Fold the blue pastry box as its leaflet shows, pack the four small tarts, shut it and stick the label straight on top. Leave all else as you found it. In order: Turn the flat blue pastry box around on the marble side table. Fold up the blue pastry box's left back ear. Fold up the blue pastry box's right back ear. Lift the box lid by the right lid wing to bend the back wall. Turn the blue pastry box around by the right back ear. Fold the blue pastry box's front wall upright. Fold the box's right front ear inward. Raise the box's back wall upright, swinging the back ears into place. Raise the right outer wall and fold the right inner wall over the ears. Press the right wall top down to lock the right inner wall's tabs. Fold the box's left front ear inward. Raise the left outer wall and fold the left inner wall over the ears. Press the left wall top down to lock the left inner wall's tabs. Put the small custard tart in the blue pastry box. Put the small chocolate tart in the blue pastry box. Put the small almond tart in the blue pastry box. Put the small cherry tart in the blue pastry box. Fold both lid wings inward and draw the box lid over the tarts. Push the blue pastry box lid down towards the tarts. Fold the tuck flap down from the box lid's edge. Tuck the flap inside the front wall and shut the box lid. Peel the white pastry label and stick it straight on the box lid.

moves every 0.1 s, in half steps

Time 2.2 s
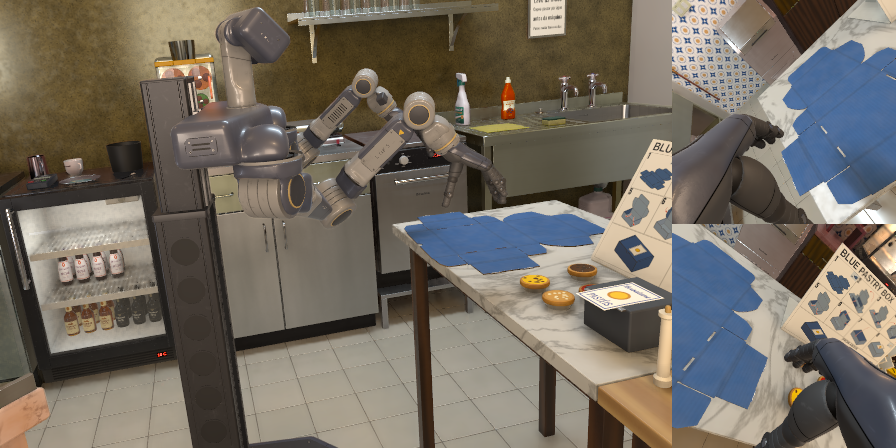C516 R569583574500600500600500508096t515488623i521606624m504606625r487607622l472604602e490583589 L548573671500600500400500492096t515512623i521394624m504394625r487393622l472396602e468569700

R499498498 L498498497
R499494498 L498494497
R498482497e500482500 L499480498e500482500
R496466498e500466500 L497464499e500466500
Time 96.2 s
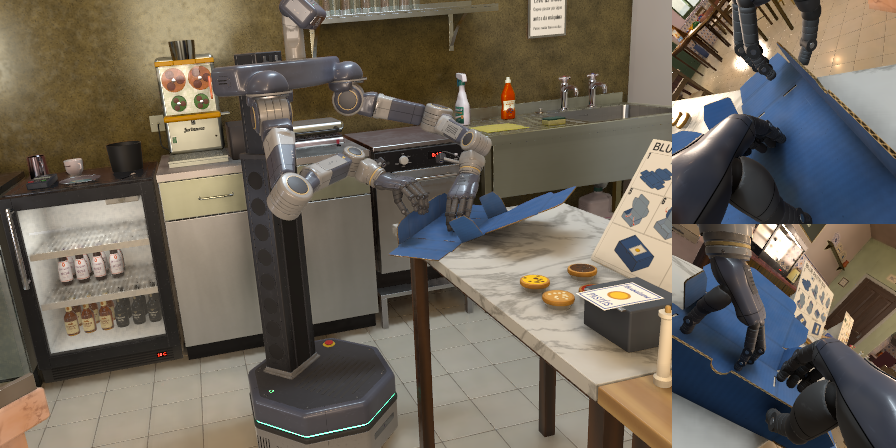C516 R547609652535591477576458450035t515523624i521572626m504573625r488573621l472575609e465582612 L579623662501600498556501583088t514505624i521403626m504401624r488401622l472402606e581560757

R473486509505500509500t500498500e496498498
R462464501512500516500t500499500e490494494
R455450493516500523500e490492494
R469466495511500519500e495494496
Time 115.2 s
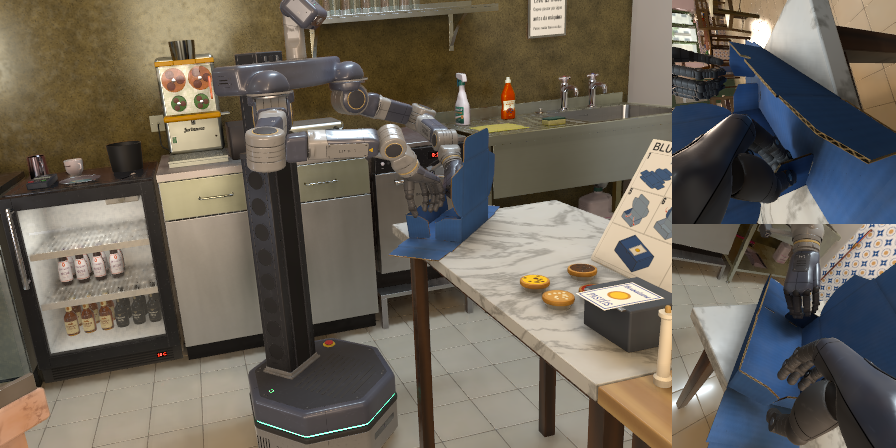C516 R548603634506600504570493571039t515522624i521576625m504577625r488576621l472578609e455549597 L591616681559572464563487577000t515459624i521446626m505449623r488452620l473450609e572562794

R456480415522520474500t500495501i500500501m500498501
R455504406523524471500t500499500i500500501m499500500r500498500l500499500
R462530409523524471500t500504500i500498500m500499500
R470550411524524473500t500501500i500499500r500497500l500497500e449588552 Li497526486m500506497r500501500
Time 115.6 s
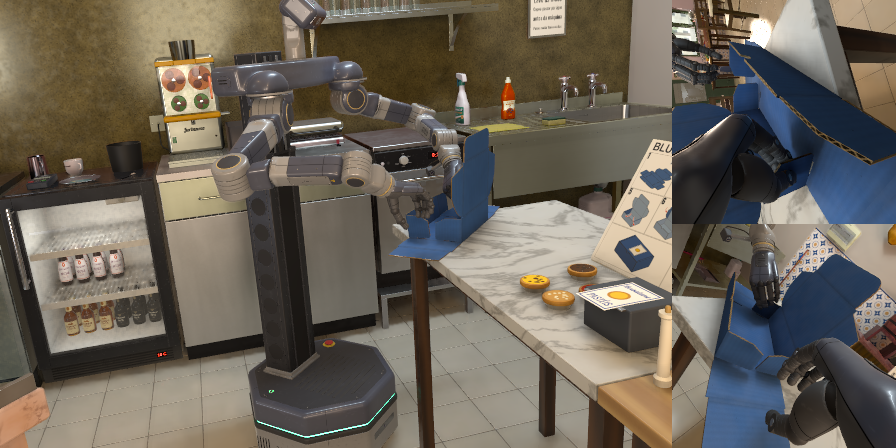C516 R540605614530594518576465554037t515523624i521574625m504576625r488575621l472577609e434565605 L591616681559572464563487577000t515459624i521446626m505449623r488452620l473450609e572562794

R474558414524524473500t501505499i500496499m500497499e472582553
R481562435523518471500t500499500i500499500m499500500r500499500e493578552
R489562472519508469500t500504500i500497500m500499500e508574551
R496558500515502470500t500496501i500500501m500498501e519564545
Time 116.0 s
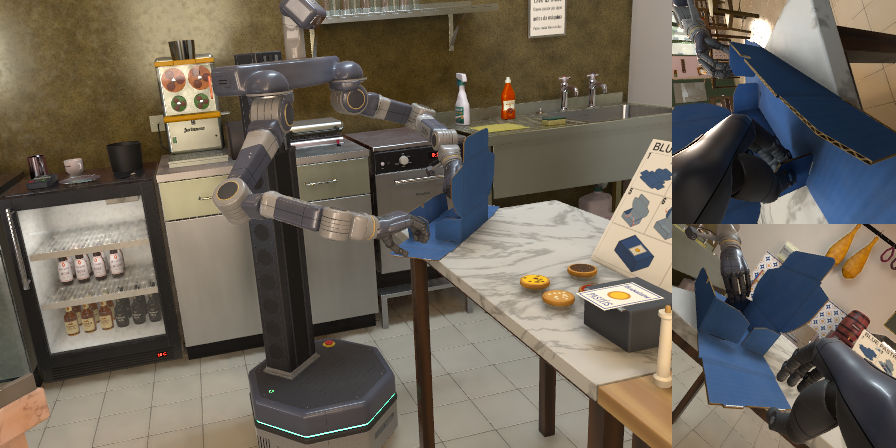C516 R537618603553580529570440538033t515525624i521572625m504574625r488573621l472575609e431583617 L591616681559573464563487577000t515459624i522446626m505449623r488452621l473450609e572562794

R501554513513500474500e524552537
R509540525508500482500i500501500
R520522535
R519508533
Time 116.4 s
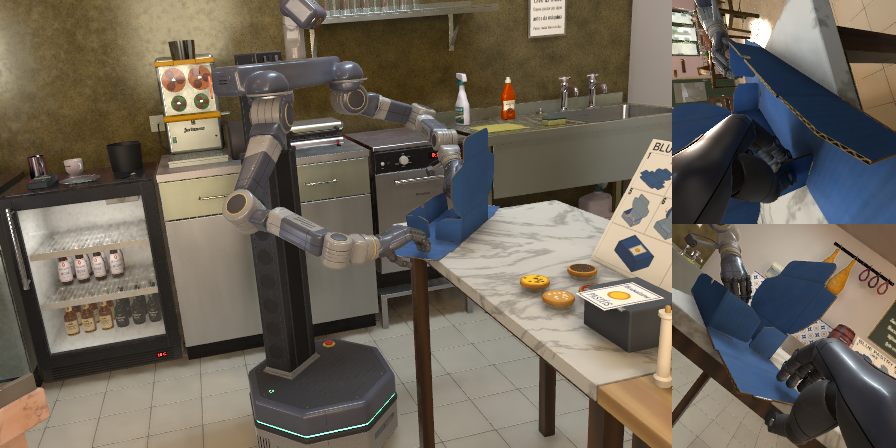C516 R540625609561572533563430535036t515521624i521572626m504572626r488573621l472575609e434592624 L591616681559573464563487577000t515459624i522446626m505449623r488452621l473450609e572563794

R510502517
R500500504500500500500
hold
hold
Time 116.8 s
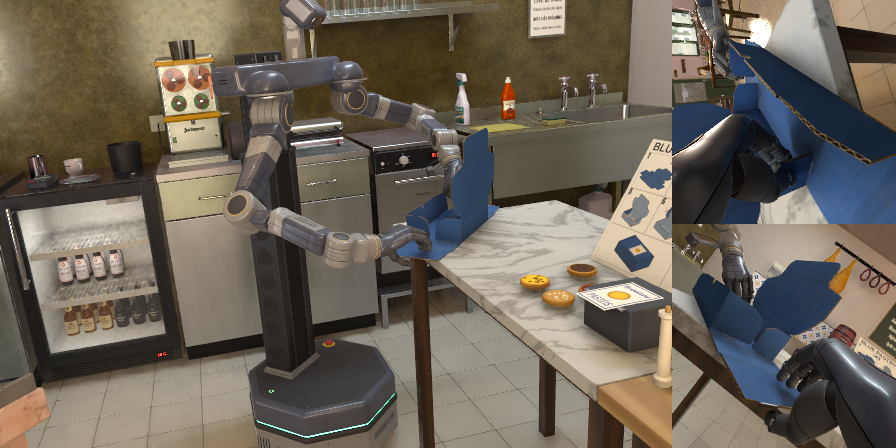C516 R541626610561572533563431535036t515521624i521572626m504572626r488573621l472575609e434593625 L591616681559573464563487577000t515459624i522446626m505449623r488452621l473450609e572563794

R504464507498494504500
R508428514497490506500e492466466
R511418519497488506500e496460461
R514422524498484504500t500501500e507464464
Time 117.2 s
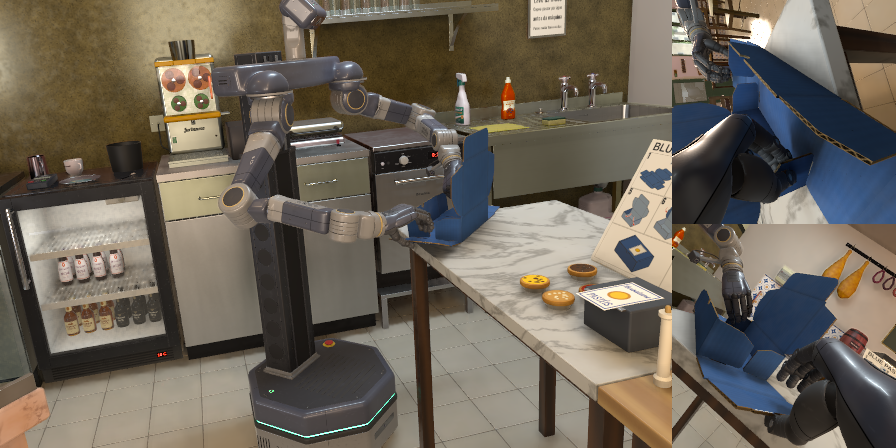C516 R542612613555575536563434541038t515520625i521572626m504572626r488573621l472575609e433587619 L591616681559573464563487577000t515459624i522446626m505449623r488452621l473450609e572563794

R520426535498484504500e514464464 Li497527486m500505498r500502499
R524430542498484504500t500502500e519464464
R529438550496482505500e527464466
R533446557496482505500t501503500e537466468 L499510503
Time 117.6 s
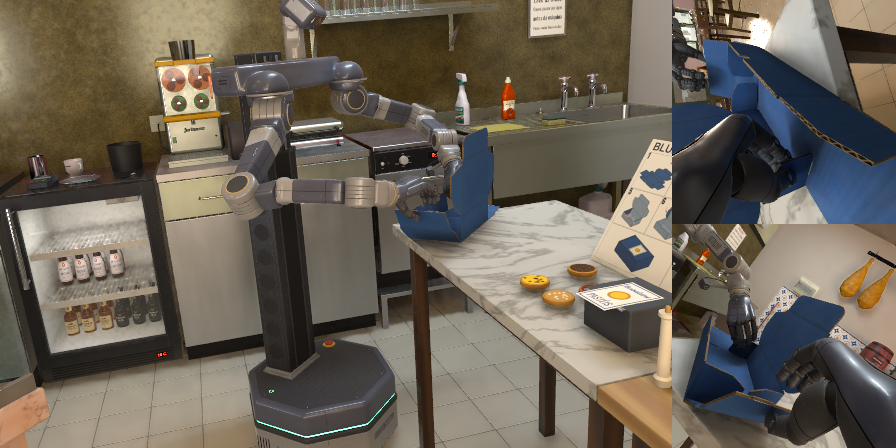C516 R548597622547578541559438551038t514519625i521572626m504572626r488573621l472575609e437579611 L591616681559573464563487577000t515459624i521446626m504449623r488452621l473450609e572563794

R536456563496484505500t501504500e543468471
R533468557496486505500t501503500i500499500m500499500r500496500l500497500
R504486511498494501500t501506499i500497500m500498500r500493500l500494500
R473502460504504495500t501511498i500495499m500497499
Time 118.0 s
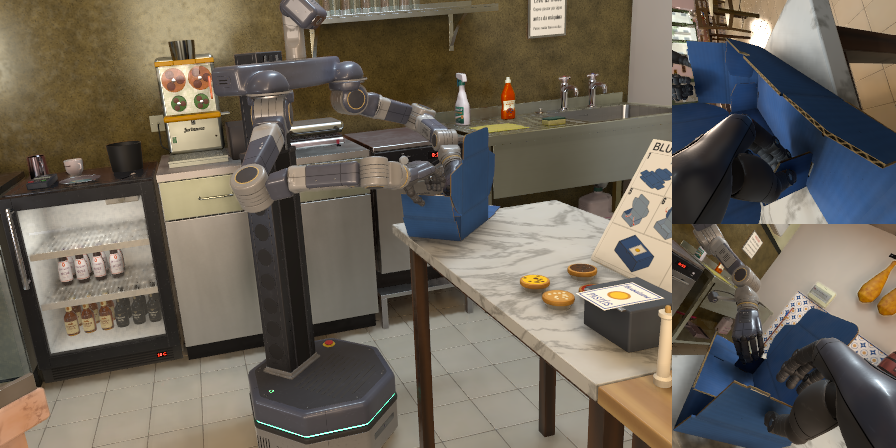C516 R551592629542580542556440557034t515522625i521571625m504571626r488568621l472571609e444574607 L591616681558573464563487577000t515459624i521446626m504449623r488452620l473450609e572562794

R454508427506506494500t501515497i500493499m500496499r500497500e467510512 Li498529485
R446510418506504494500t500508498i500497499m500498499e473502506
R447526424506502494500t500506498i500498499e484508509
R453546434506500494500t500503500i500497500m500497500r500496500l500496500e497516511
